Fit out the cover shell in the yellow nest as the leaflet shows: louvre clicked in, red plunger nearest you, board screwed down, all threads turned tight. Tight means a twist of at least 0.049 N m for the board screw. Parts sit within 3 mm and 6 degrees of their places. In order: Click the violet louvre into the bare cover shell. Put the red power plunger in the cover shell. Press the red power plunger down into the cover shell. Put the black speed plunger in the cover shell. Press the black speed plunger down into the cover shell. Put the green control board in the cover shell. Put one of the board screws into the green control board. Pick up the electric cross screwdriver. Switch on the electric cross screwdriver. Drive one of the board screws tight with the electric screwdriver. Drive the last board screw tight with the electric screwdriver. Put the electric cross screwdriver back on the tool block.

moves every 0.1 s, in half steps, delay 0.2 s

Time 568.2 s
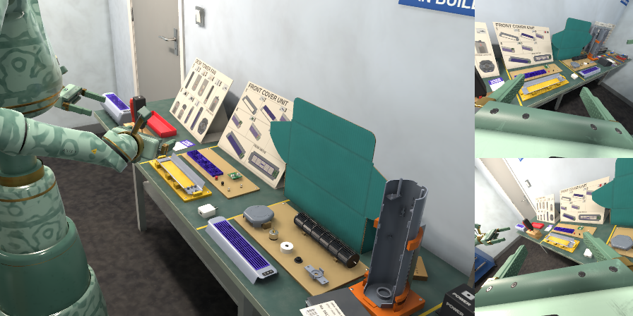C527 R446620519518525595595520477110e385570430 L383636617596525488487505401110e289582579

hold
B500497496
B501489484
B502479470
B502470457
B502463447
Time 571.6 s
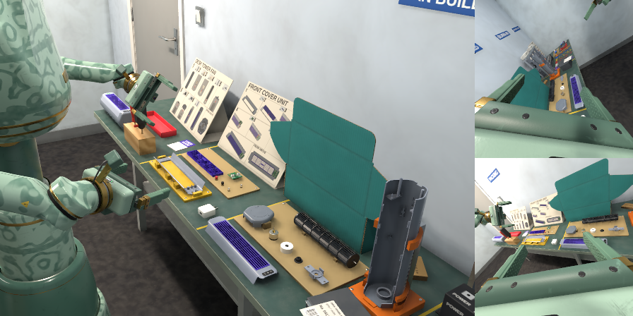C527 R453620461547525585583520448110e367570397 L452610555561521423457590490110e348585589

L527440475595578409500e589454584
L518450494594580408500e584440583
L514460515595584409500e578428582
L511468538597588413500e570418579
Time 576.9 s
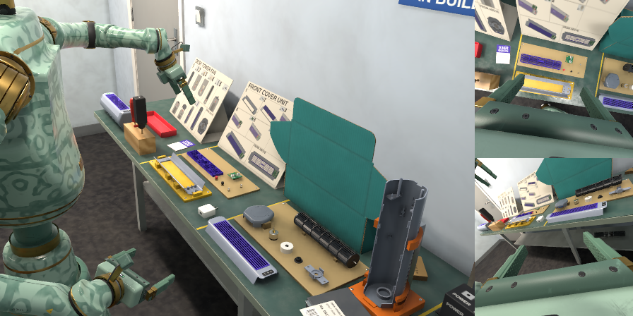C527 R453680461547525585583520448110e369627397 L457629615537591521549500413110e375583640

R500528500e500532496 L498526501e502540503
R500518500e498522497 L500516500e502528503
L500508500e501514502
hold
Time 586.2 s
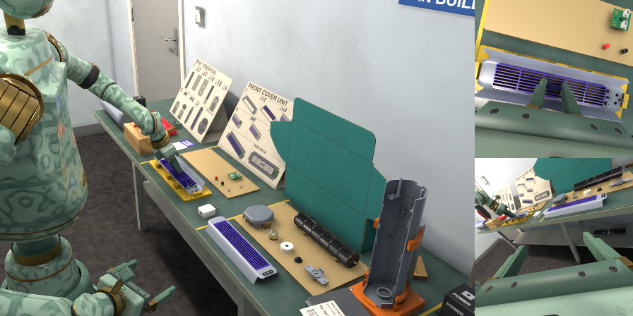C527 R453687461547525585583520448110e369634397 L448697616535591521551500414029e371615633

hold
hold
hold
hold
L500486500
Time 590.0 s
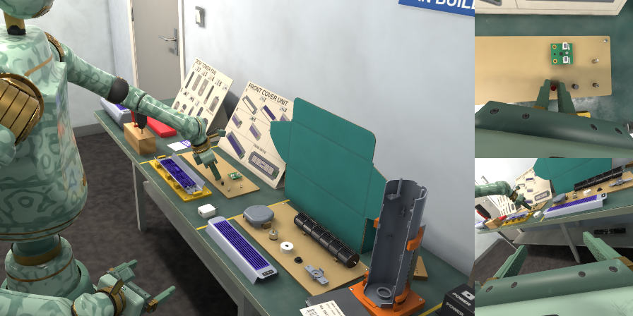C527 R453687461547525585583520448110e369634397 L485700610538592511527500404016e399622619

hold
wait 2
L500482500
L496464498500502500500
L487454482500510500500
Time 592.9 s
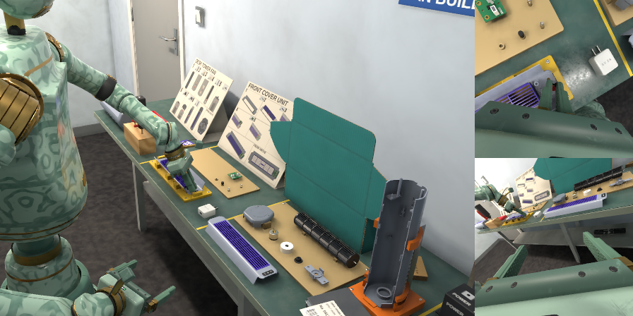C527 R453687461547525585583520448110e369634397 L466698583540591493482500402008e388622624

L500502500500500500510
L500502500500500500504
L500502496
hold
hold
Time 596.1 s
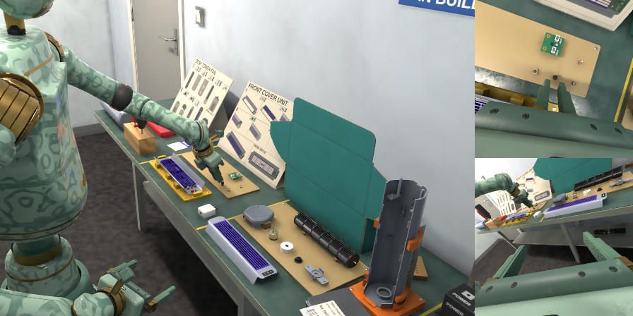C527 R453687461547525585583520448110e369634397 L486695597533591524559500419016e404626611

L516508511
L519510512
L518510510
L511512507
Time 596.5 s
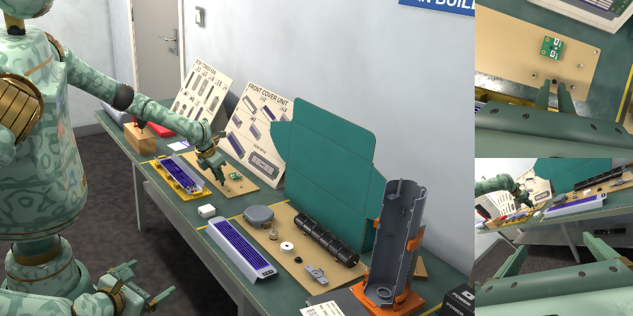C527 R453687461547525585583520448110e369634397 L489697599533592524559500419016e406626610

L505512504
L501508502
hold
hold
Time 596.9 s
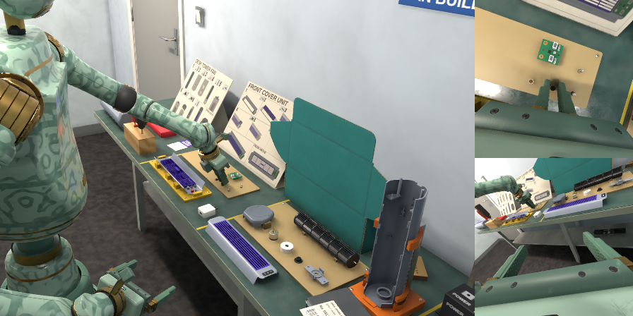C527 R453687461547525585583520448110e369634397 L491699600533592524559500419016e408626608

L500500500500500500484
hold
hold
hold
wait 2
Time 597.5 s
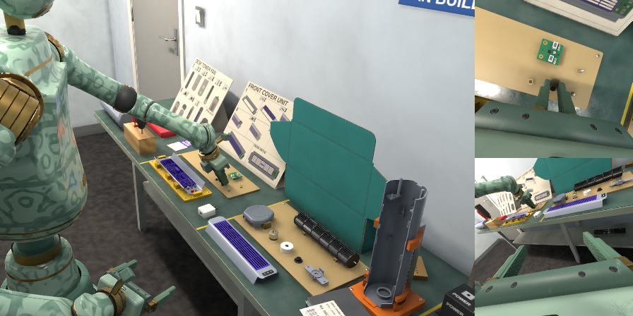C527 R453687461547525585583520448110e369634397 L491700600533592524559500419008e408626608

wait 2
L498480501
L497462499500498500500
L488456491500488500500
L474460483500478500500
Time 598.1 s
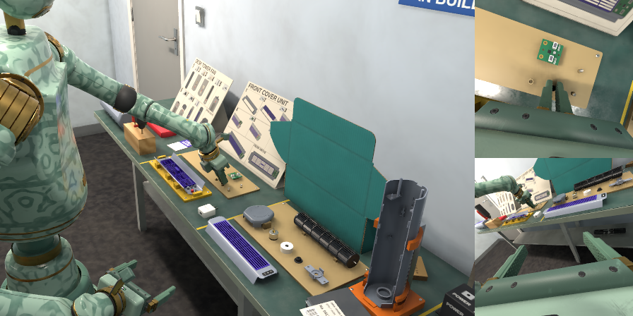C527 R453687461547525585583520448110e369634397 L491697601533591524559500419008e407625610

L463474477500470500500
L457488474498464501500
L453498472499462503500
L453502472501462502500
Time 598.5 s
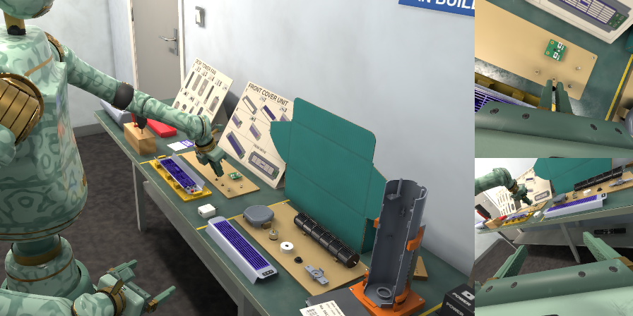C527 R453687461547525585583520448110e369634397 L485689597529591529572499430008e404626611

L455502471501460502500
L455502471500462500500e497514483
L457508474498466501500e496514486
L463514477498470501500
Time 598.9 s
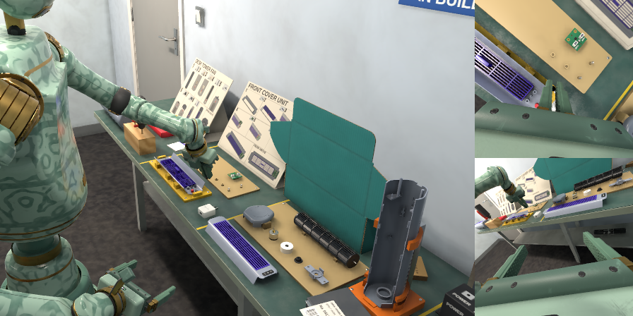C527 R453687461547525585583520448110e369634397 L475689591519591536589500454008e403630608

L477524485501482502500
L491528493501492502500
L499518498
L499506498
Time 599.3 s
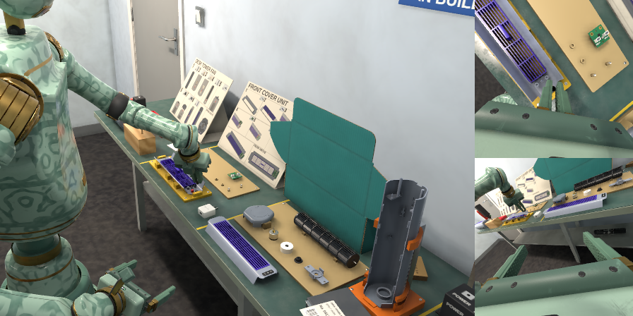C527 R453687461547525585583520448110e369634397 L469693587512591539595500470008e402633605

hold
hold
hold
hold
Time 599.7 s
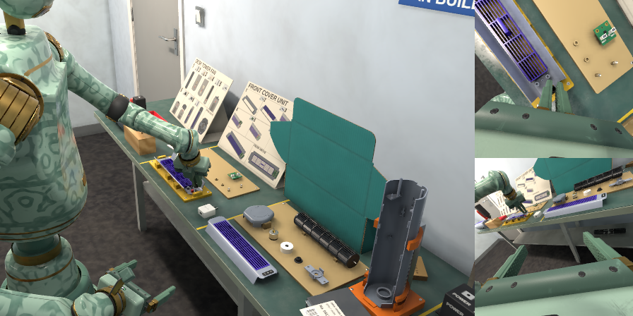C527 R453687461547525585583520448110e369634397 L469695587512592538596500470008e402633605

hold
L500508500
L500518500500502500500
L500518500
L500514500
hold
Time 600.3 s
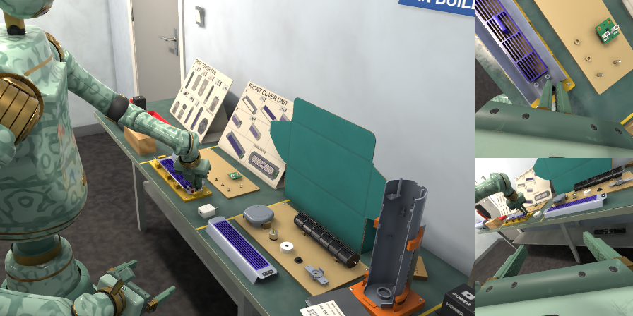C527 R453687461547525585583520448110e369634397 L469698587512592538595500470008e402634604

hold
hold
L497502499500500500510
L497502499500500500504
hold
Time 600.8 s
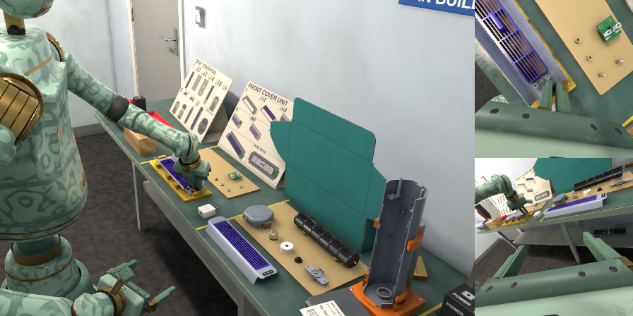C527 R453687461547525585583520448110e369634397 L469698587512592538595500470009e402634604

hold
hold
hold
L499484498
L500468500500502500504
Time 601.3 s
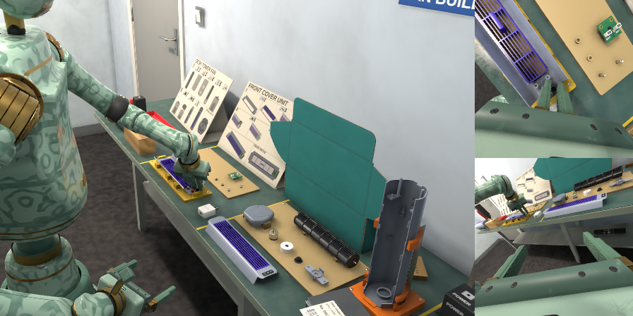C527 R453687461547525585583520448110e369634397 L469699587512591539595500470012e402634604

L513456511500510500500
L525460523500520500500
L535472533502528499500
L540488537502532499500
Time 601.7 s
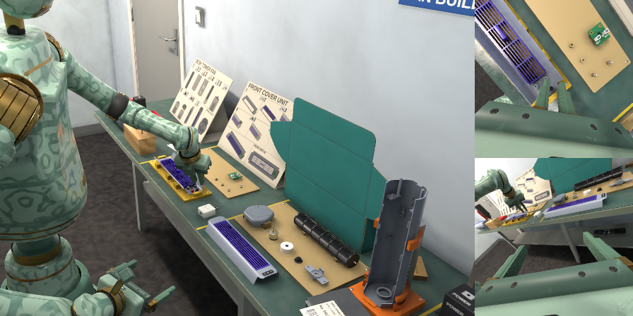C527 R453687461547525585583520448110e369634397 L471691589515591537593500462016e402631607

L543496537502534499500
L543498537502536499500
L543498537501536497500
L543500537501536497500
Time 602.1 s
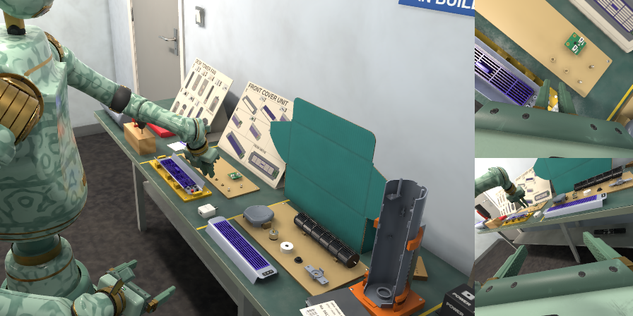C527 R453687461547525585583520448110e369634397 L481689597525591534580500440016e404626611

L543498537502536496500
L542498536502534496500
L537502532502530499500
L530506527502526499500
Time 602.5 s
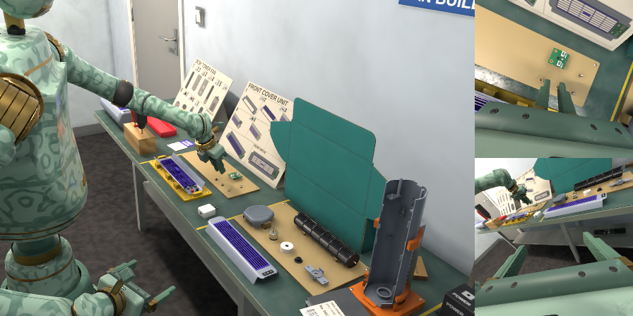C527 R453687461547525585583520448110e369634397 L490689605534590527562500422016e405623613

L519514517501516497500
L507520508499508498500
L501516502
hold
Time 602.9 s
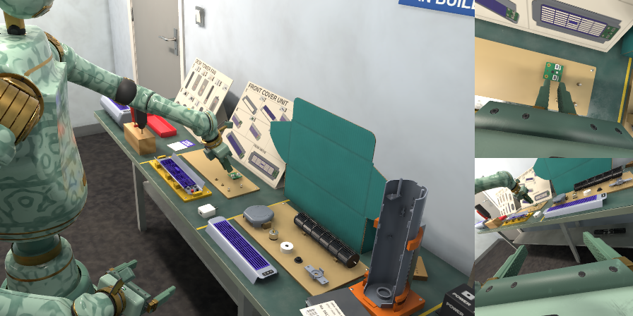C527 R453687461547525585583520448110e369634397 L495693609538590522551500414016e407622613

hold
hold
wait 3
L508502505
L514508508
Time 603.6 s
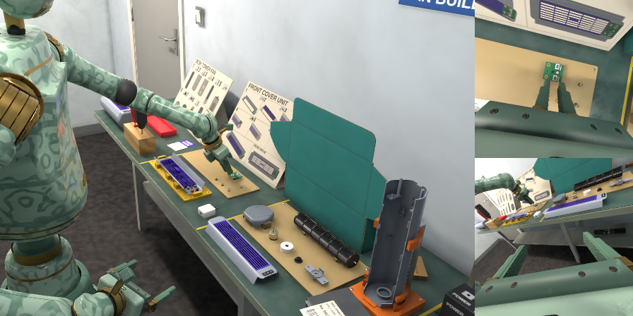C527 R453687461547525585583520448110e369634397 L495693609538590522551500414016e407622612

L517512509
L517512509
L511512507
L505512501
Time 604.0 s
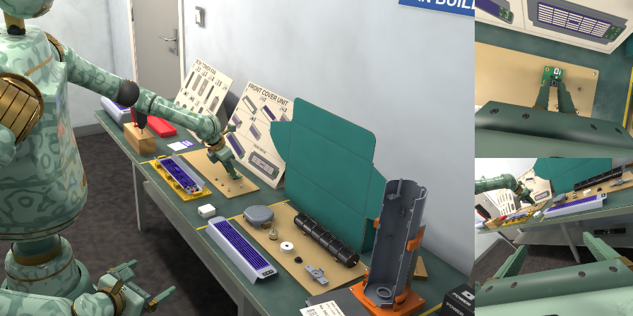C527 R453687461547525585583520448110e369634397 L498696611538590522551500414016e410622609

L500508500
hold
hold
L500498500
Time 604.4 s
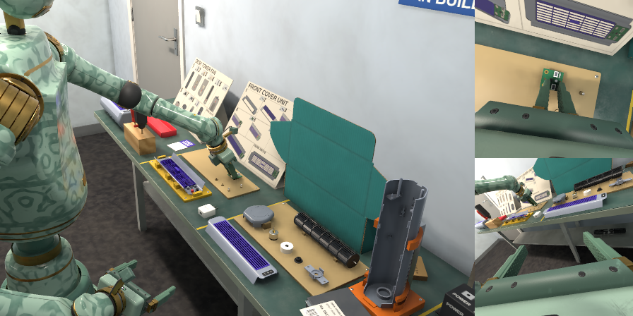C527 R453687461547525585583520448110e369634397 L499698611538590522551500414016e411623608

L500498500500500500490
hold
hold
hold
L500500500502500499497
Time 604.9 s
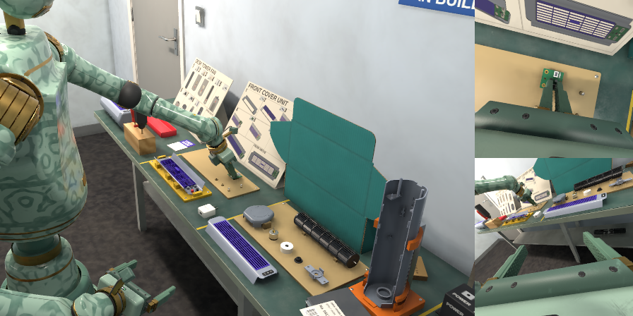C527 R453687461547525585583520448110e369634397 L499698611538590522551500414007e411623608

hold
hold
hold
L500484500
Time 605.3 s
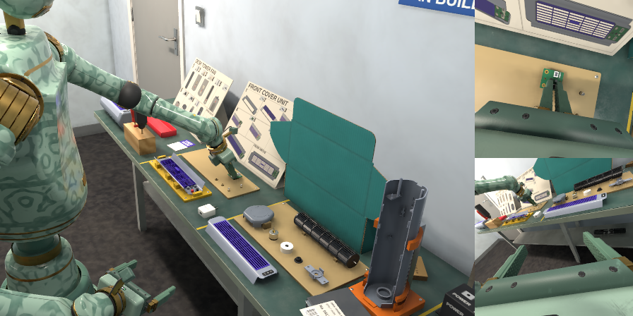C527 R453687461547525585583520448110e369634397 L499698611538590523551500414006e411623607

L496470498
L481462488
L466464474
L448476459
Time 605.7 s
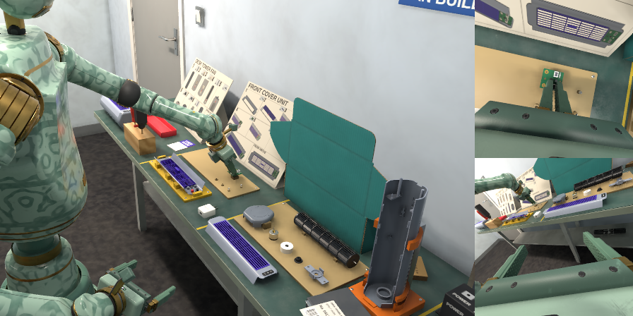C527 R453687461547525585583520448110e369634397 L498693610538590523551500414006e409622611

L432492447
L424500442
L423502441
L423502441
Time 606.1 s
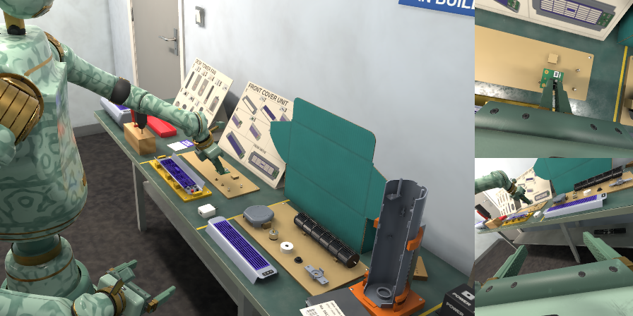C527 R453687461547525585583520448110e369634397 L484689600539589523551500414006e399623617

L427502443
L436506450
L446510460499502503500
L466516474
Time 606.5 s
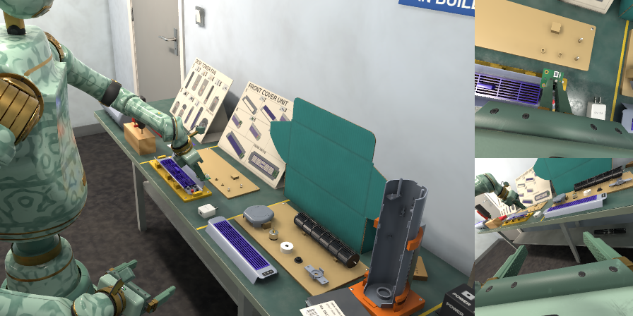C527 R453687461547525585583520448110e369634397 L467690587539589523551500414006e392626620

L486520488
L495514496
hold
hold
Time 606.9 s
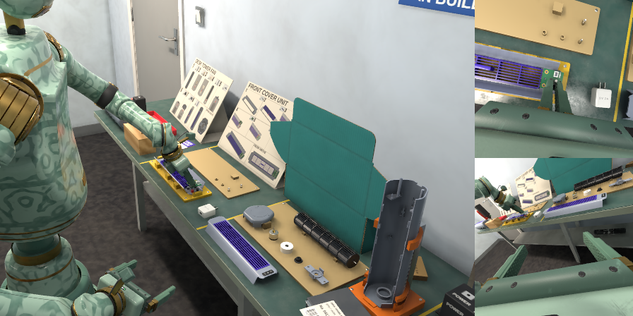C527 R453687461547525585583520448110e369634397 L464693585538590522550500413006e390628619

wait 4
L499506498500498500500
L501512497502498499500
L501514497
L500512500
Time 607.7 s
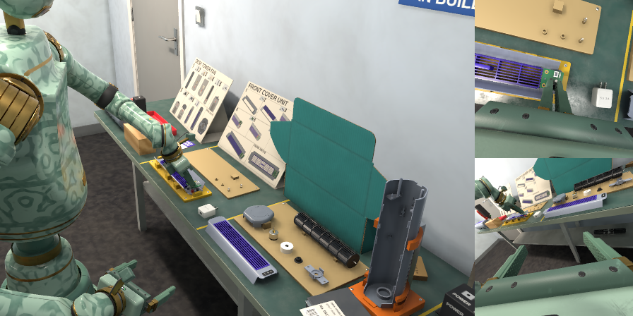C527 R453687461547525585583520448110e369634397 L464694585538590523551500414006e390629618

hold
L500502500
hold
hold
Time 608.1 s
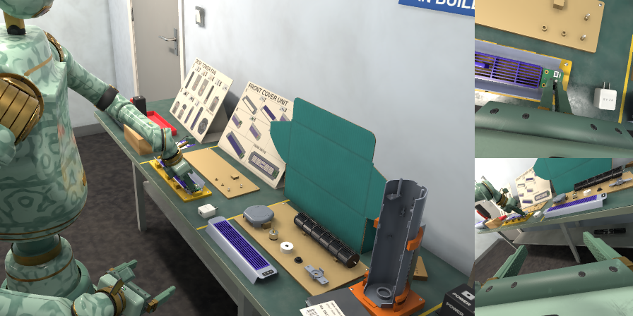C527 R453687461547525585583520448110e369634397 L464696584538590523551501414006e390629618

L498500501500500500506
hold
hold
hold
hold
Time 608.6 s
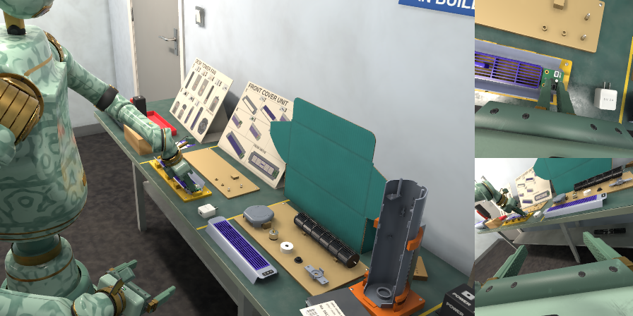C527 R453687461547525585583520448110e369634397 L464696585538590523551501414012e390629618

hold
L500484500
L505468501500500500504
L530468508500504500500
L557476518500508500500
L579486523498510501500
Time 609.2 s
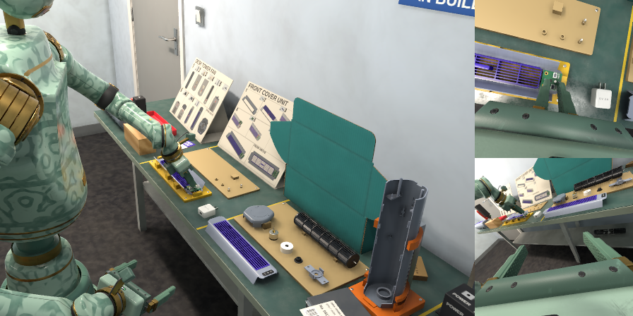C527 R453687461547525585583520448110e369634397 L466691585538589523550501413016e391627618

L590494526498512501500
L594498526500514500500
L594498526500514500500
L595498528500514500500
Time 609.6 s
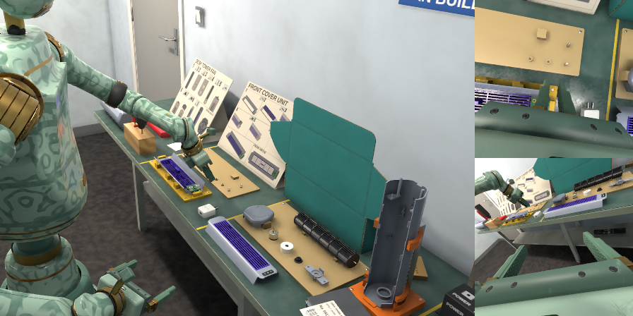C527 R453687461547525585583520448110e369634397 L485690590539590519542501409016e402624614

L591500528499512498500
L573512522499510498500
L551526516499508498500
L527532507
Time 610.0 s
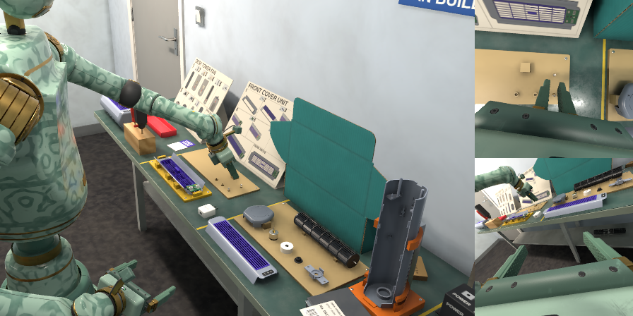C527 R453687461547525585583520448110e369634397 L504691595540590515534500406016e415621605

L508528502
L500516500
hold
hold
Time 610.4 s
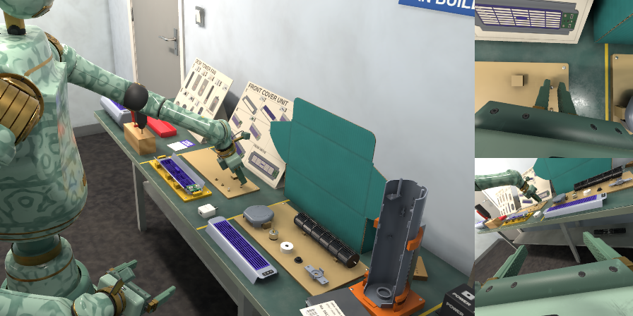C527 R453687461547525585583520448110e369634397 L508697597541590514532500405016e418622599

L497500499
hold
hold
L500500500
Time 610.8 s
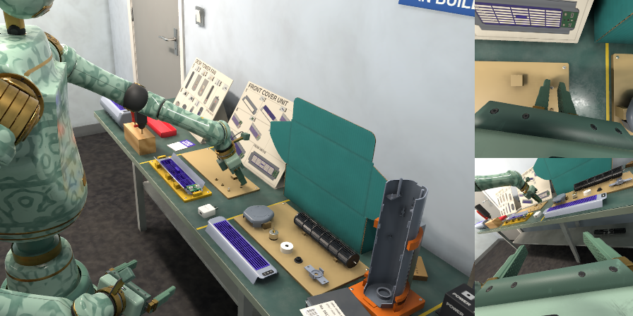C527 R453687461547525585583520448110e369634397 L508697596541590514532500405016e418622599

hold
hold
L498504501
L497512502
L498514501
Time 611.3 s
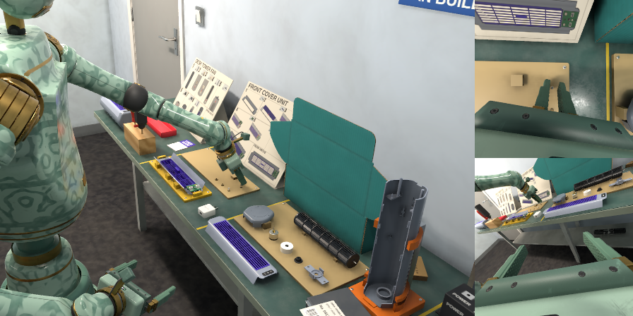C527 R453687461547525585583520448110e369634397 L508697596541590514532500405016e418622599

L499510498
L498506501
L498502501
hold
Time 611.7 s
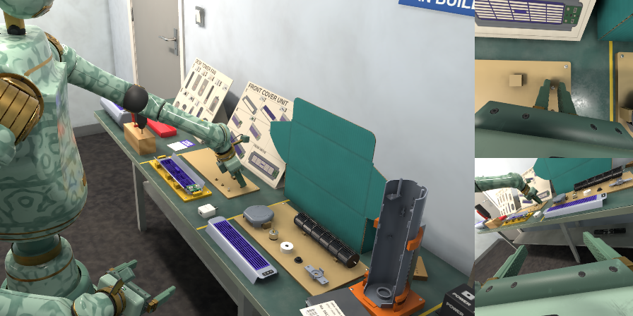C527 R453687461547525585583520448110e369634397 L507700597541590514532500405016e418623598

L500498500500500500490
hold
hold
hold
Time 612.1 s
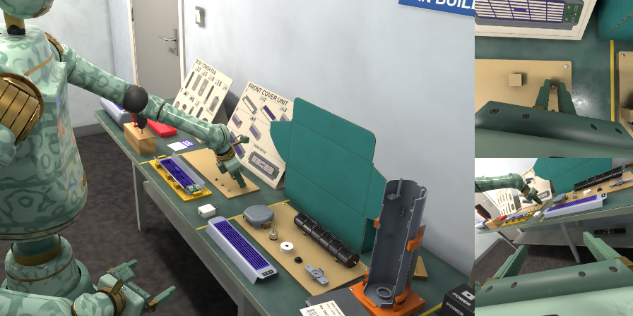C527 R453687461547525585583520448110e369634397 L507700597541590514532500405007e418623598

hold
L500500500500500500497
hold
hold
L500480500
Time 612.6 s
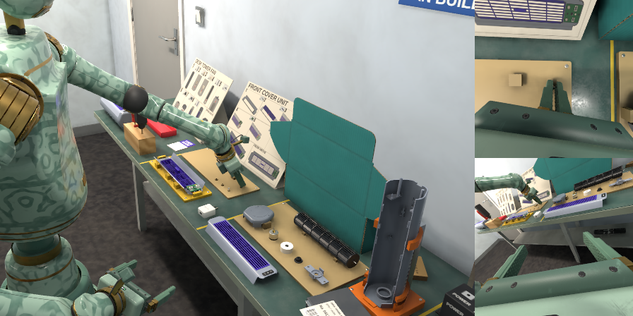C527 R453687461547525585583520448110e369634397 L507700597541590514532500405006e419623598

L497462499
L486456499500490500500
L471458498500478500500
L460472496500468500500
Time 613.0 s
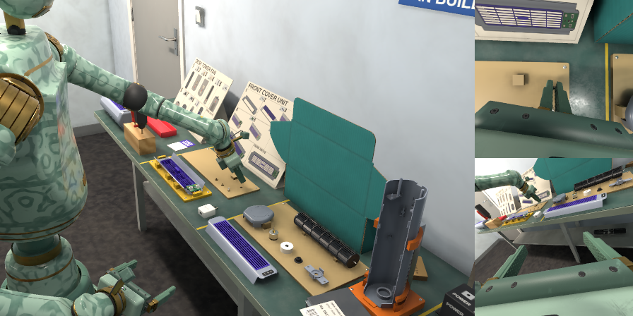C527 R453687461547525585583520448110e369634397 L506693597541590515535500406006e416621602

L453488495500464500500
L450498494498462501500
L451500496499462503500
L450500494501462502500
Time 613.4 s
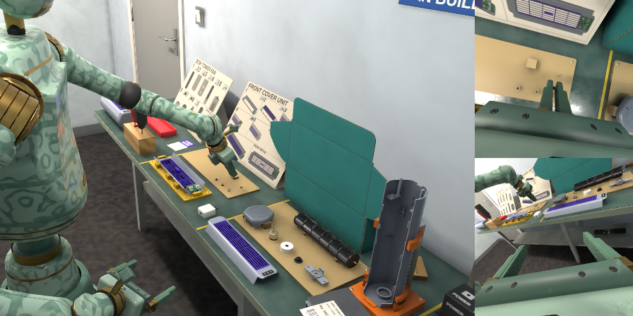C527 R453687461547525585583520448110e369634397 L497689596536590524557499418006e411623607

L449502493501462502500
L450502494500462500500e488510503
L449502495500460500500
L449502495501460502500
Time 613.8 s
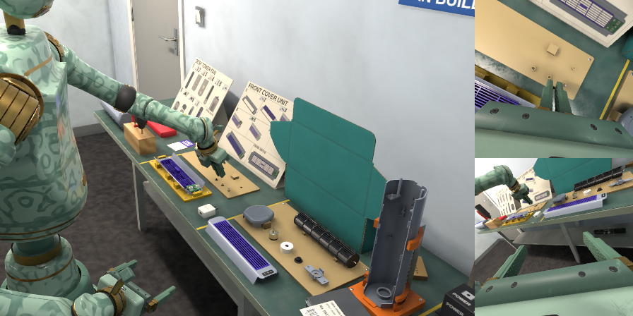C527 R453687461547525585583520448110e369634397 L486689595528590533578499437006e407626608

L448502494499462503500
L449500493498462501500
L449502493500462500500
L454506492501464502500
